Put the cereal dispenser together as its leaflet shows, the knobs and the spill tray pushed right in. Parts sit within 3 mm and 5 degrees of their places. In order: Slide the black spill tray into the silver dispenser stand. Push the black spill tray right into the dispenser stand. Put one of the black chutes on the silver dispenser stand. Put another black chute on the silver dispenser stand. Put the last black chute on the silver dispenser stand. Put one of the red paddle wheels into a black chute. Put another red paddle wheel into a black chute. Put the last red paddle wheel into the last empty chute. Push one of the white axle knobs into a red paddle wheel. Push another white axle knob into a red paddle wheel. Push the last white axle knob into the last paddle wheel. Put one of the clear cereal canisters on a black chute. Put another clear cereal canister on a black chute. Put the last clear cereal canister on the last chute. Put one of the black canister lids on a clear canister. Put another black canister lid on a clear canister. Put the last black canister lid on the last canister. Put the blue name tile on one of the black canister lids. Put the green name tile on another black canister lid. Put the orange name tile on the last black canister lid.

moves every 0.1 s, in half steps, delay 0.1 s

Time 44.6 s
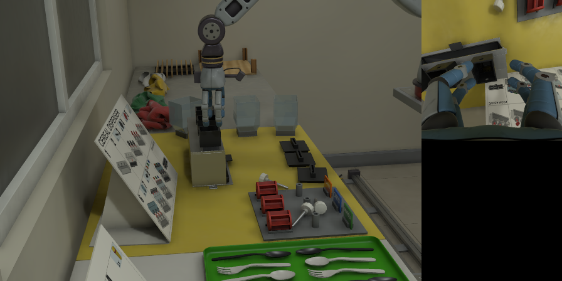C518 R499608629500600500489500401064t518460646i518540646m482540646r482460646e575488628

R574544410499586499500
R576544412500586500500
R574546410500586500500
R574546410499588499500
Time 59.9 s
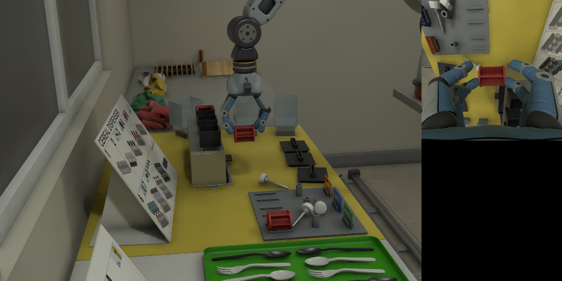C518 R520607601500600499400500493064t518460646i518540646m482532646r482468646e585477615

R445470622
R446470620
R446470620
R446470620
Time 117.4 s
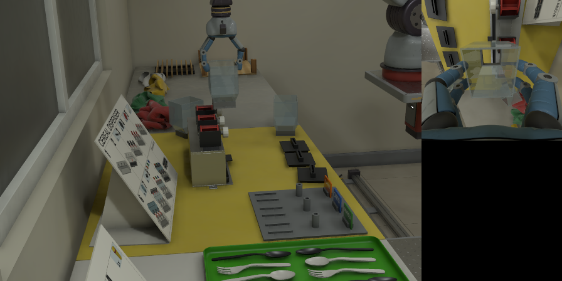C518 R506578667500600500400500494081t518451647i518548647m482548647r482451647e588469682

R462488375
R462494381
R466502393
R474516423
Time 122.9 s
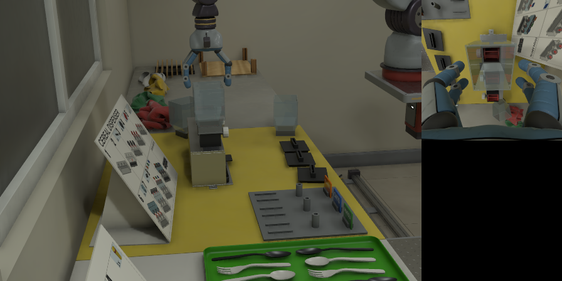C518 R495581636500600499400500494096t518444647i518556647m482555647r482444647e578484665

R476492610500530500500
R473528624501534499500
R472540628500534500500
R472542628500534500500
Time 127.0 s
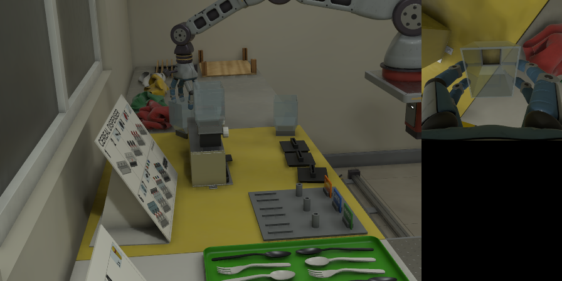C518 R474625739500600500439499579084t518449647i518549646m482549647r482449647e558524718

Rt500505500i500491500m500491500r500508500
Rt500511500i500484500m500484500r500515500
Rt500513499i500481499m500481499r500519499
Rr500519499
R500496500
R500474500
R499448499
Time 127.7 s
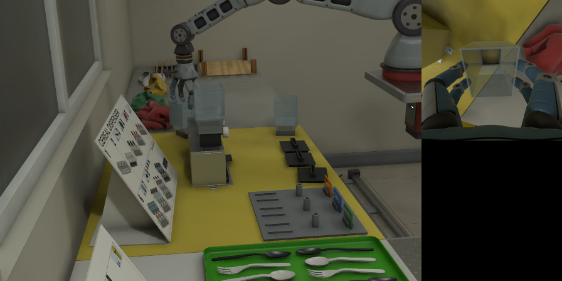C518 R474625739500600500439499579081t518450647i518547647m482547647r482450647e558524718

R501412493500498500500
R504392484500494500500
R511376469500488500500
R513378452499482499500
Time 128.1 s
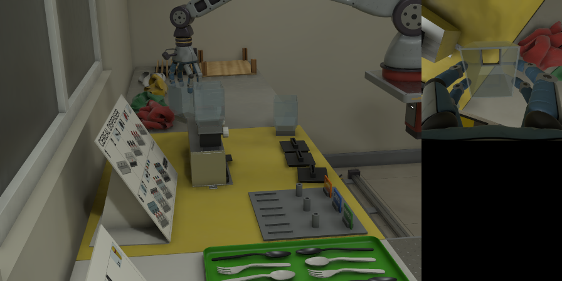C518 R474610738499600501437499578081t518450646i518547647m482547647r482450647e560514716

R520388430499474499500
R523402412501468499500
R529422395501464499500
R530438385500460500500
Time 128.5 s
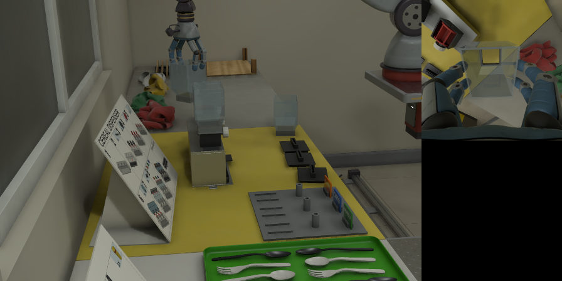C518 R478586722499600501423499564081t518450646i518547647m482547647r482450647e567497709

R532456379499456499500
R534464375499454499500
R534472372500452497500
R535474370500452500500
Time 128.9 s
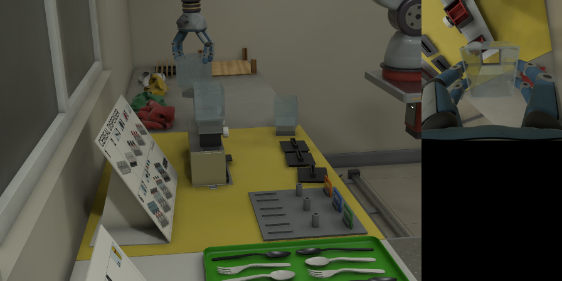C518 R485577698500600500407500537081t518450646i518547647m482547647r482450647e573484696

R534476369500454500500
R534480375500456500500
R528504389500460500500
R525532413499468499500
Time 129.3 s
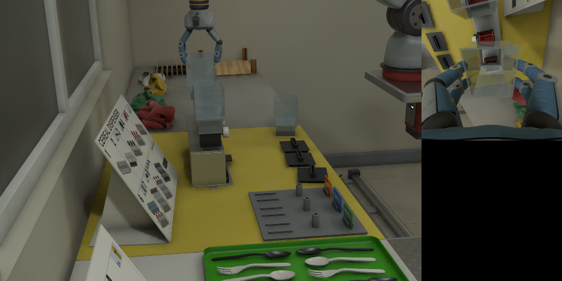C518 R491573672499600501400499506081t518450646i518547647m482547647r482450647e579478684

R513546449499480499500
R505542480
R500524497
R500510500
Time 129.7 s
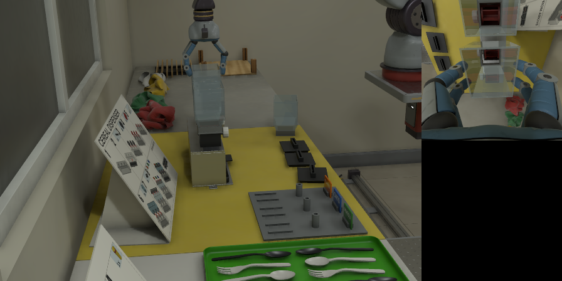C518 R494581663500600500400500494081t518450646i518547647m482547647r482450647e579479678

hold
hold
R492502506497500494500
R483504512493502490500
R476508516488502486500
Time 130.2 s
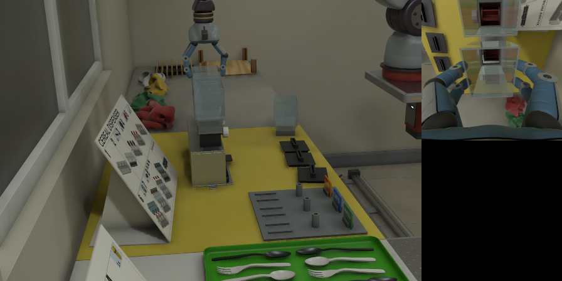C518 R493582663501600500400501494081t518450646i518547647m482547647r482450647e578480678

R479508516488500486500
R483514512490500490500
R493516507494500494500
R500512500
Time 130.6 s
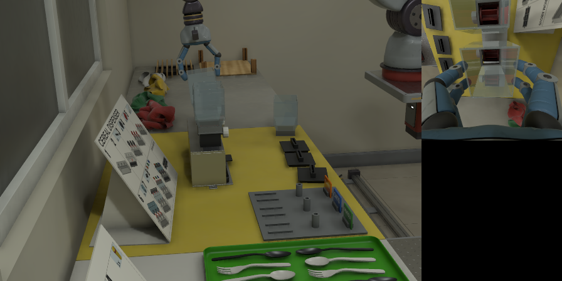C518 R489584666510599492401509494081t518450646i518547647m482547647r482450647e571488681

R504508496
R507504493501500501500
R510502493503500503500
R511502491504500507500
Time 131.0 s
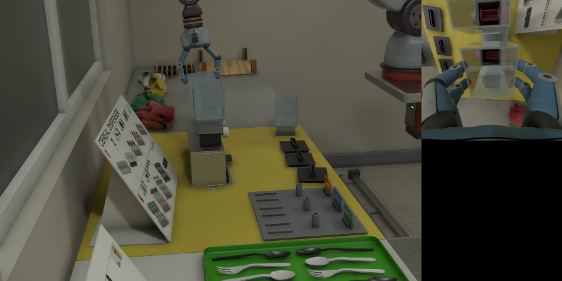C518 R490586665510599491401510494081t518450646i518547647m482547647r482450647e571489681

R515504490507500510500
R517504488509500511500
R515504490509500511500
R510504493507500507500
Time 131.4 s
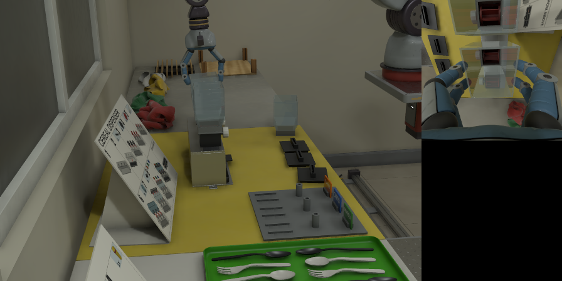C518 R492587663504600496400504494081t518450646i518547647m482547647r482450647e575484679

R503504497504500504500
hold
hold
hold
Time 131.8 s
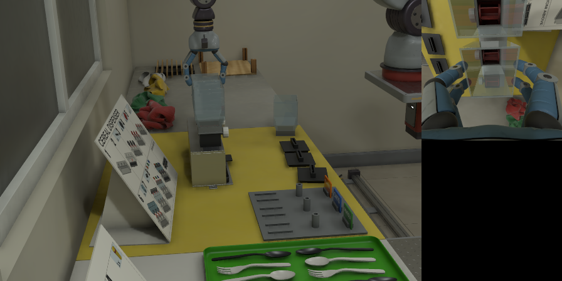C518 R493587663500600500400500494081t518450646i518547647m482547647r482450647e577482678

hold
R500500500t500509500i500487499m500487499r500514500
Rt500503500i500495500m500496500r500505500
Rt500499500i500501500m500501500r500499500
hold
Rt500499500i500501500r500499500
Rt500499500m500501500r500499500
Rt500497500i500503500m500503500r500497500
Rt500494500i500507500m500508500r500494500
Rt500496500m500507500r500495500
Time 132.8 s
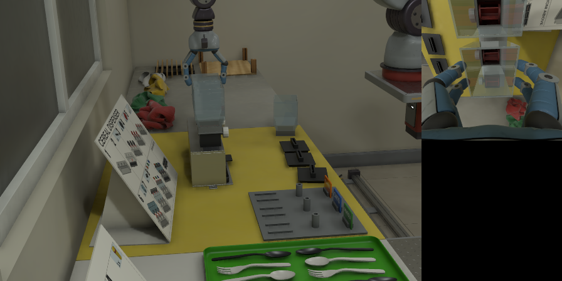C518 R493587663500600499400500494086t518447646i518549647m482550647r482447647e576482678

Rm500504500r500498500
Rt500501500
Rr500501500
R500496500
R500478500
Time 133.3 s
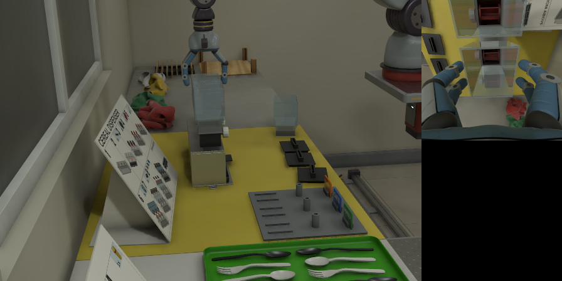C518 R493587663500600499400500494096t518444647i518556647m482556647r482443647e576482678

R503452503
R516424515
R530414532500502500500
R555446558500504500500
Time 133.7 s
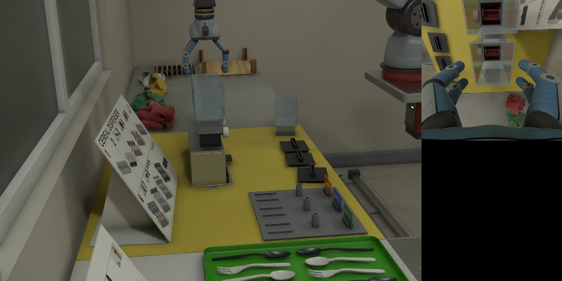C518 R495577664500600499400500494095t518444646i518556647m482556647r482444647e580478679

R575492577501506499500
R587530588501506499500
R587544588500506500500
R586552587500506500500
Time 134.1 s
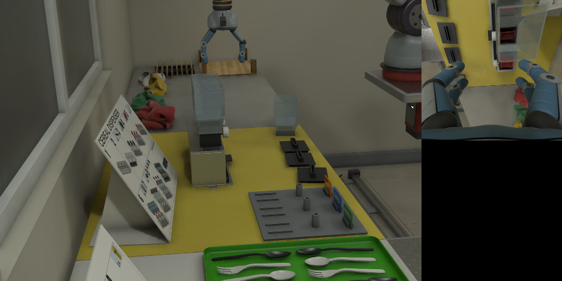C518 R508574678500600500400500498095t518444646i518556647m482556647r482444647e591466686

R587552586501506499500
R586554587501506499500
R586554587501506499500
R586554587500506500500
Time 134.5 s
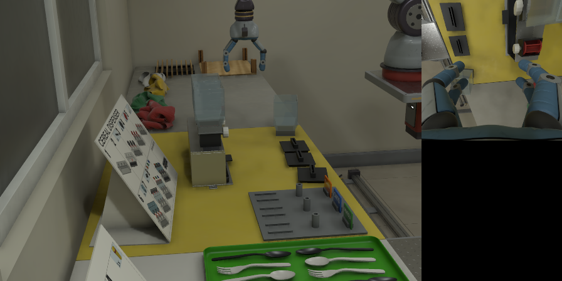C518 R528586697500600500400500502095t518444646i518556647m482556647r482444647e598461694

R584552586500506500500
R586552587501508499500
R586554587501506499500
R586554587501506499500
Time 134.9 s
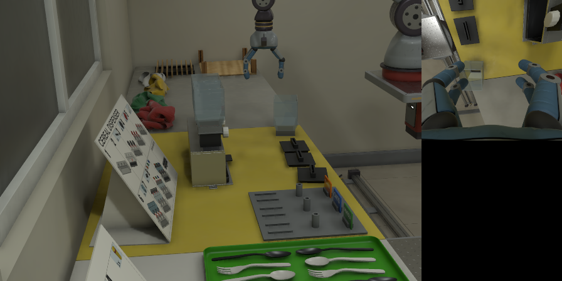C518 R545597714500600500400500507095t518444646i518556647m482556647r482444647e601459702

R583554584501506499500
R574556576501506499500
R562556562
R538552539
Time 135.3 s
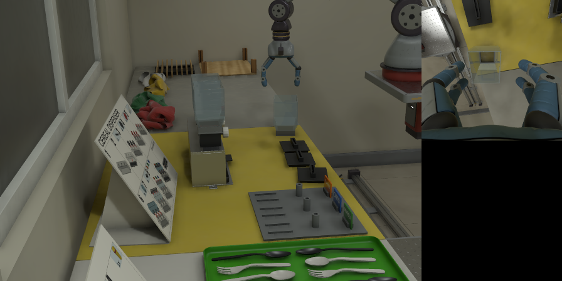C518 R561608731500600500401500511095t518444646i518556647m482556647r482444647e601461714

R516542518
R503524503
R500508500500502500500
hold
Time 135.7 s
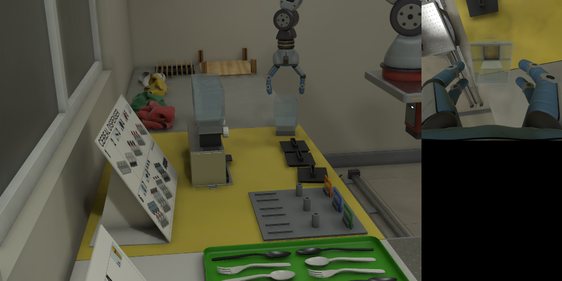C518 R565615734500600500401500511095t518444646i518556647m482556647r482444647e597465719

hold
hold
R500522497
R501544496501500501500
R500554497
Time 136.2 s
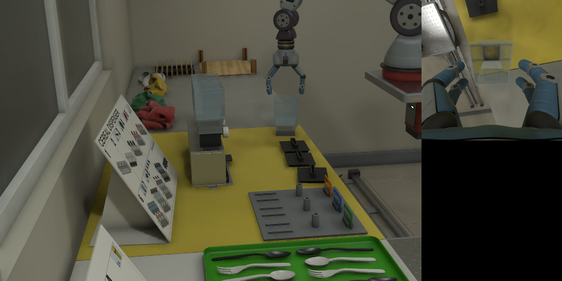C518 R565615734500600500401500512095t518444646i518556647m482556647r482444647e596466720

R501542499
R500524500
hold
hold
